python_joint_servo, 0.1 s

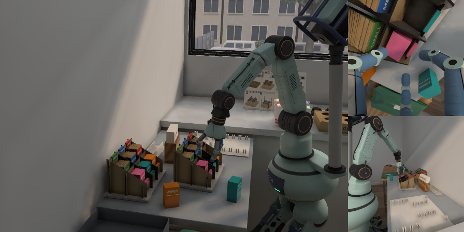R joints -10 7 117 -11 40 -127, 424 54 145, 17 -6 -98, -80 57 -17, 58, tips 0 -43 147, 30 17 146, -30 17 147. Torso joints 252. Base. Camera 994 1371 750, -28 -92 -29, -96 29 1
arm.servo_j([-0.179, 0.117, 2.034, -0.184, 0.690, -2.222])
arm.gripper.move(0.058)
arm.move_thumb(0.000, -0.043, 0.147)
arm.move_index(0.030, 0.017, 0.146)
arm.move_middle(-0.030, 0.017, 0.147)
torso.move(0.252)
base.move(0.000, 0.000, 0.000)

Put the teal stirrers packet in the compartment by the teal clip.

arm.servo_j([-0.182, 0.120, 2.033, -0.186, 0.689, -2.218])
arm.gripper.move(0.054)
arm.move_thumb(0.000, -0.035, 0.147)
arm.move_index(0.031, 0.017, 0.146)
arm.move_middle(-0.030, 0.018, 0.147)
